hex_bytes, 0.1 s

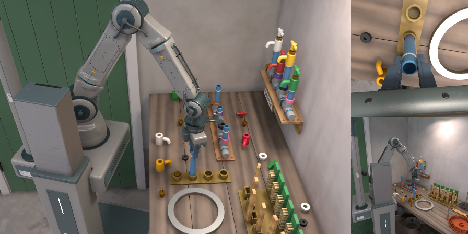R 76 990 974, 0 100 -1, 31 -1 -95, 22. Base. Camera 1898, 1 64 76, 100 -1 0

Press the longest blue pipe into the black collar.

80B7F777B800800800FDF800800800
